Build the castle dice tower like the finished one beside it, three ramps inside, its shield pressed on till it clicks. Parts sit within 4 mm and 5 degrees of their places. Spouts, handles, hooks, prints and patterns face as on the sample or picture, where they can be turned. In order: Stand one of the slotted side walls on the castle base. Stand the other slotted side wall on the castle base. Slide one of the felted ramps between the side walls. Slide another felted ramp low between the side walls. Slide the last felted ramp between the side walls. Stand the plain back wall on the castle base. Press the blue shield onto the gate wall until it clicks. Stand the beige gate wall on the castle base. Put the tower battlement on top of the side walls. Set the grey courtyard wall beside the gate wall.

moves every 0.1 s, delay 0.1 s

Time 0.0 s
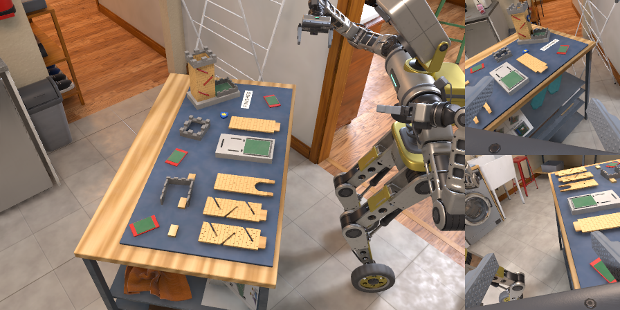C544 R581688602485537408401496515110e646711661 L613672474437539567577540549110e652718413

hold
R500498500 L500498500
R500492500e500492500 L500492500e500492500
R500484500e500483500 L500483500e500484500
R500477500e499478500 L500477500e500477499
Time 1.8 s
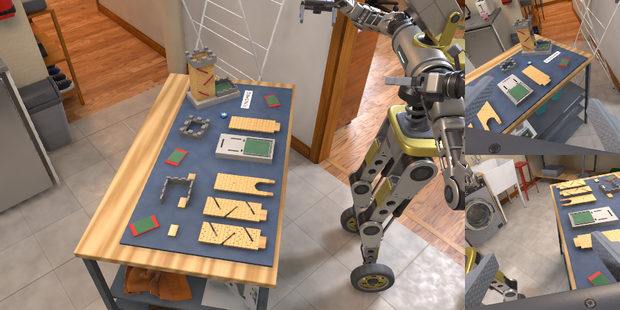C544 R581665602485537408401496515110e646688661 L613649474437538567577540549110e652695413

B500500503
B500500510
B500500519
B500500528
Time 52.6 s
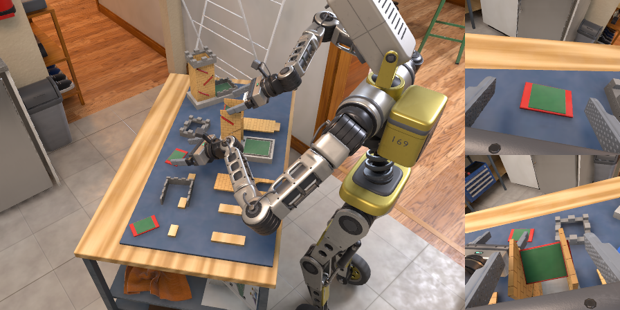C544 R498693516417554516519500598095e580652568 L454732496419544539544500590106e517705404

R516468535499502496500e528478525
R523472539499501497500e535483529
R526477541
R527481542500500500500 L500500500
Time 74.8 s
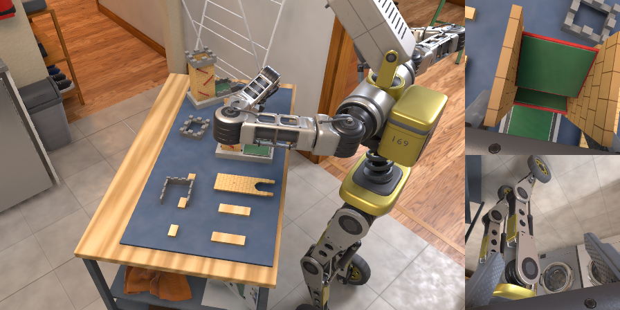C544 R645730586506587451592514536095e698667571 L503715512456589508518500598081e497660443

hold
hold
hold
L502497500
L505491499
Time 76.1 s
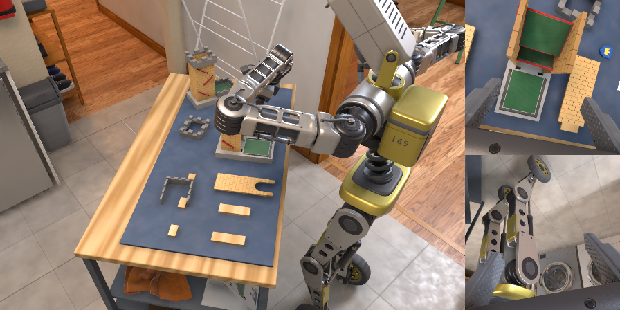C544 R645730586506587451592514536095e698667571 L514693515465593512513492599095e499649446

L465466511496502507500e508473504
L462473509496502508500
L467482506497502506500
L478490503499501504500
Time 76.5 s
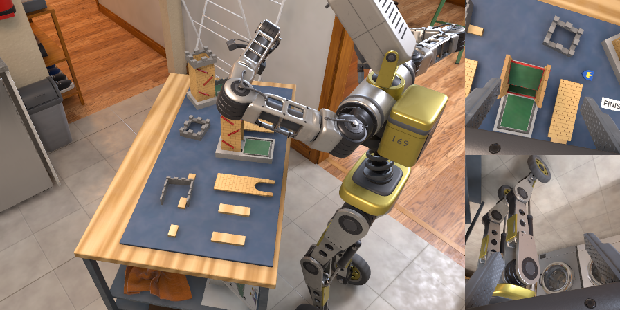C544 R645730586506587451592514536095e698667571 L501680519458590508516498599095e501642447

L489496501
L496499501
hold
hold
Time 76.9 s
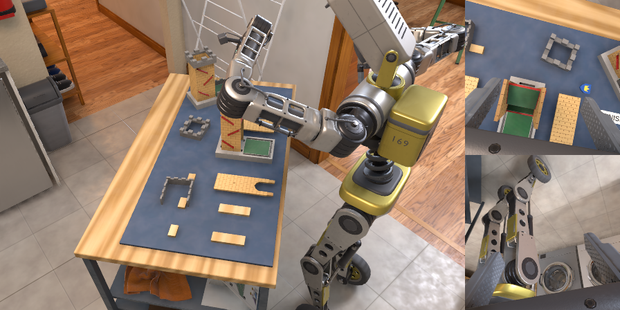C544 R645730586506587451592514536095e698667571 L495677520455589508517500599095e501641447

hold
B500500502
B500500508
B500500517
B500500526
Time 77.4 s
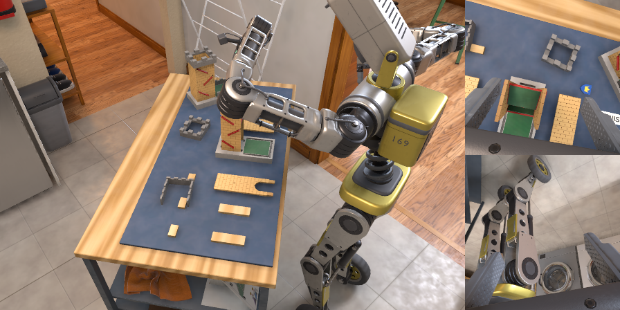C544 R643730586506587451592514537095e697667572 L494678519455589507516500599095e501641446

L499500499 B500500535
R499500500 B500500542
L500500499 B500500550
B500500557
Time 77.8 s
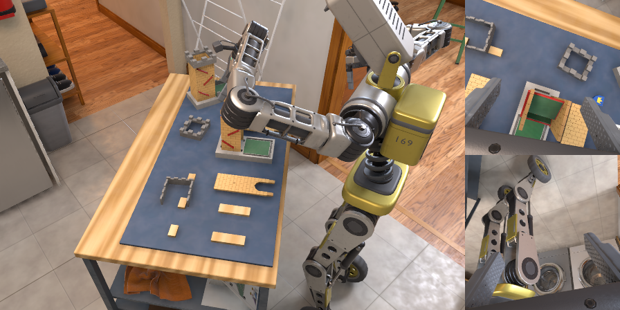C544 R629730589512587452587514548095e682667583 L490678504454589502504500600095e506641430

L500500499 B500500562
B500500567
B500500572
B500500576
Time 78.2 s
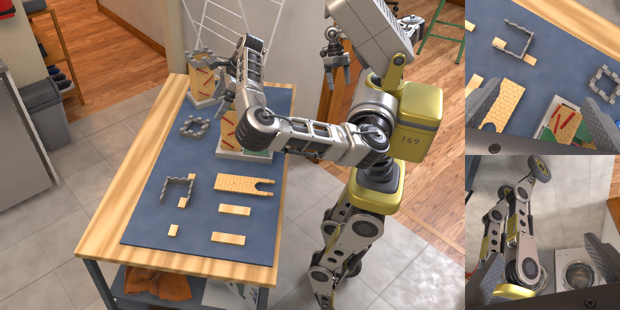C544 R609730590520587455577514562095e665667592 L486678482455589494487500599095e514641414

R499500500 B500500578
B500500579
B500500580
B500500580
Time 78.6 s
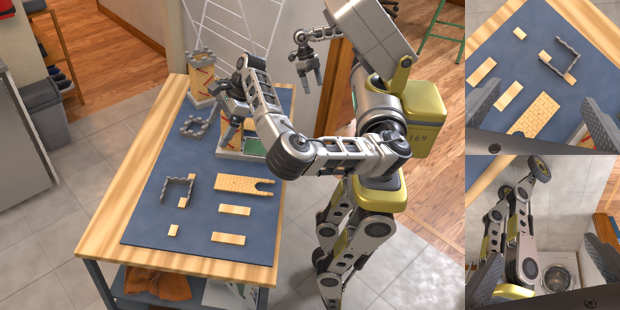C544 R581730585531587461560514578095e635667600 L488678451457589484463500593095e531641392

B500500578
B500500575
B500500572
R501500500 B500500567
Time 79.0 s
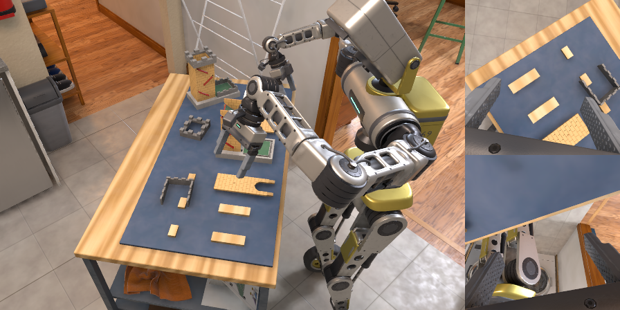C544 R553730572540587471537514592095e597667600 L499678418463589473440500580095e559641371

B500500562
B500500556
B500500549
B500500542
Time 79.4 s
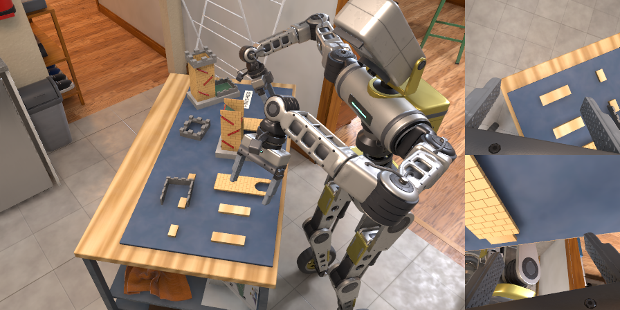C544 R537730560544587478521514597095e579667597 L510678399468589467427500569095e574641364

B500500534
B500500525
R501500501 L499500501 B500500516
B500500508
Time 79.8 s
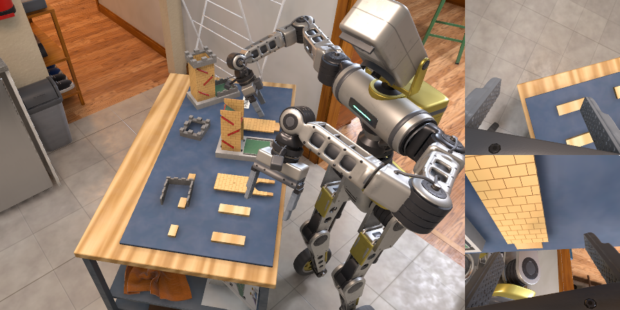C544 R528730551547587483511514598095e566667592 L519678388472589464420500560095e586641360

hold
hold
R501500498501501498500
R502500496502501495500
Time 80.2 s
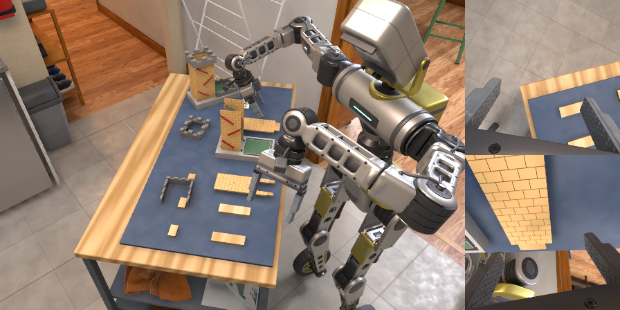C544 R528730550547587483510514599095e565667591 L519678387473589463419500559095e588641360

R504501492503502490500
R506502488503503487500
R507501487504503486500
R506500488505503487500
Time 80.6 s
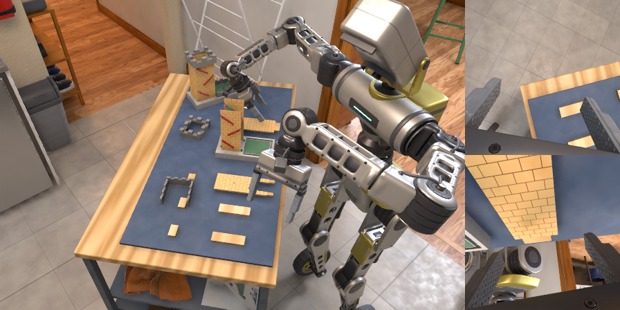C544 R530730545562577486515506599095e555666589 L519678387473589463419500559095e588641360

R505501491504502490500
R503501495502502493500
R501500498501501497500
hold
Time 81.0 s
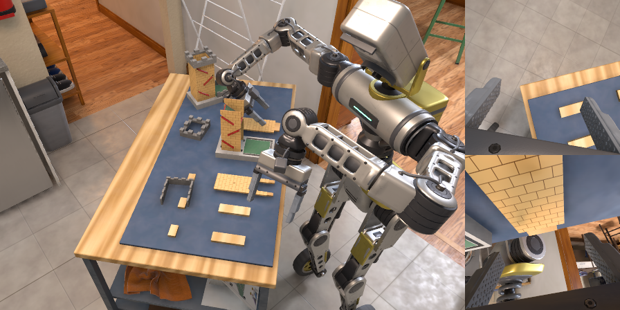C544 R532731543570571487519500598095e550667587 L519678387473589463419500559095e588641360

hold
hold
R503507499
R505514499
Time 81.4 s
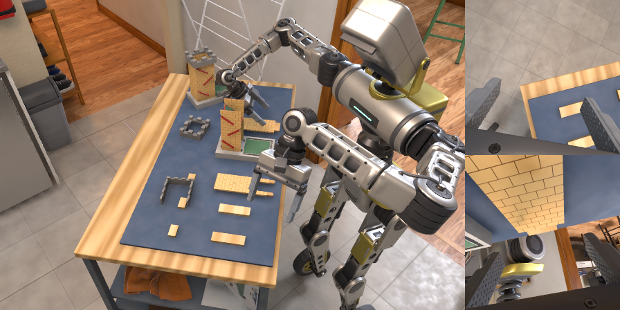C544 R532731543569571487518500598095e550667587 L519678387473589463419500559095e588641360

R507519499
R507520499
R507517499
R505512499
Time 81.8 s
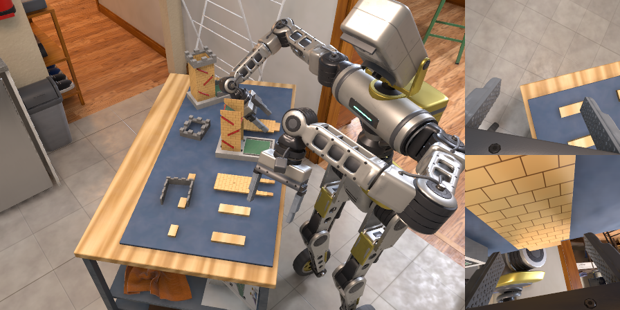C544 R535739542570571487518500598095e549667586 L519678387473589463419500559095e588641360

R502506499
hold
hold
R500500500500500500471
hold
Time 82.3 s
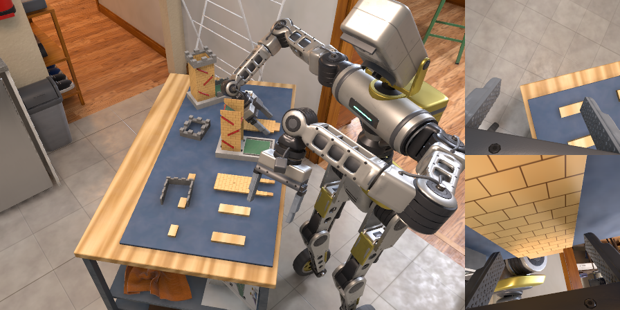C544 R536741542570571487518500598095e548667586 L519678387473589463419500559095e588641360

hold
hold
hold
R500500500500500500493
R500500500500500500504
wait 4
R500495500499500500490
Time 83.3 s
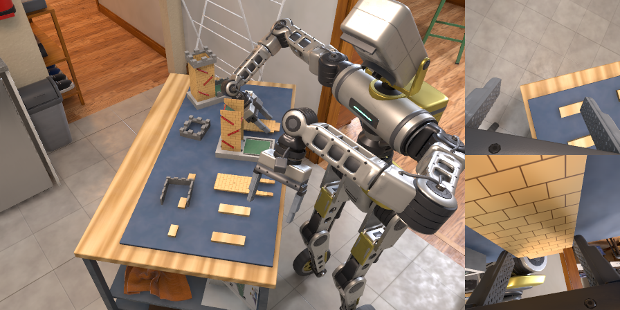C544 R536742542570571487518500598071e548667586 L519678387473589463419500559095e588641360

R500489500498499501500
R498487500494496502500
R496487500489493504500
R493487500486492505500
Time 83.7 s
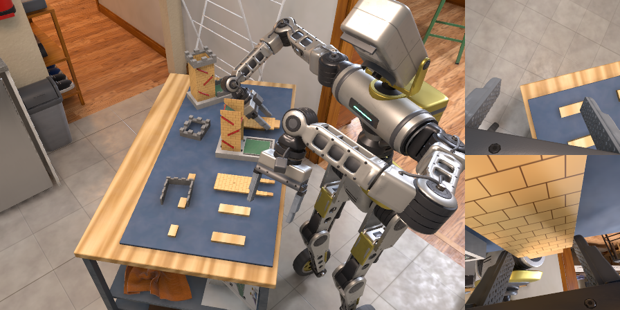C544 R535736542568572484512510599071e551666587 L519678387473589463419500559095e588641360

R491487500486492506500
R489488500486491506500
R487489501485491506500
R486491502485491507500
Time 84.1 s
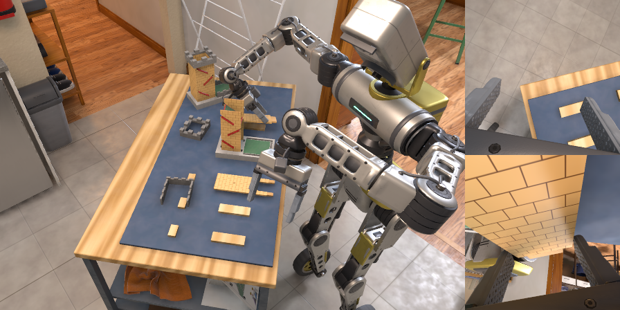C544 R530731542564574477497532595071e554666588 L519678387473589463419500559095e588641360

R485492503486490508500
R484492503486490508500
R483493503486490507500
R482494503487490508500
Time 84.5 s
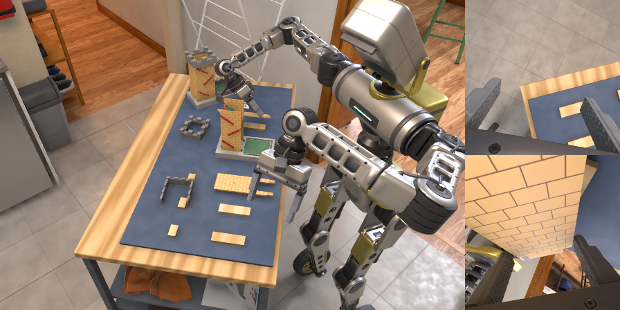C544 R523728544559575470479551584071e554666588 L519678387473589463419500559095e588641360

R481495503487490508500
R482495502487490509500
R484494500487490509500
R484494499488490509500
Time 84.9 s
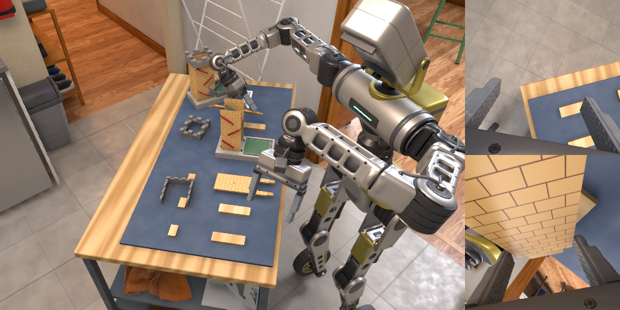C544 R516725544554576464461561570071e552666588 L519678387473589463419500559095e588641360

R484495499488489509500
R484495499488489509500
R484495498489489509500
R484496497489489510500
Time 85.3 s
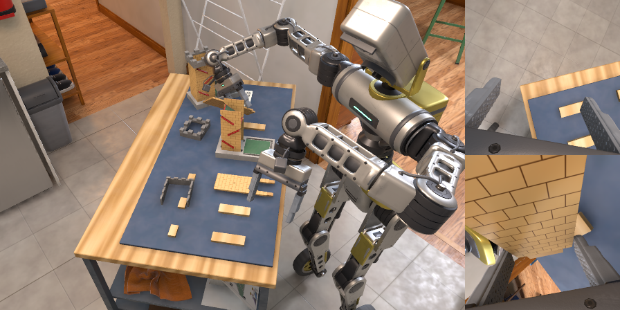C544 R509723544551576459443565550071e549666586 L519678387473589463419500559095e588641360

R484497497489488510500
R484497497489488510500
R485497497490488509500
R485498496490488509500
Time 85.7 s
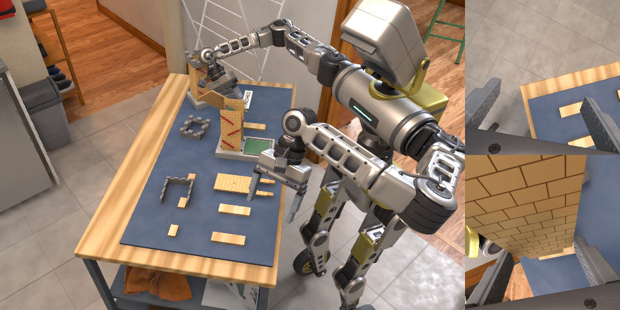C544 R501721542547576455424561524071e544666584 L519678387473589463419500559095e588641360

R485498496490488510500
R485499496490487510500
R485499495491487509500
R485499494491487509500
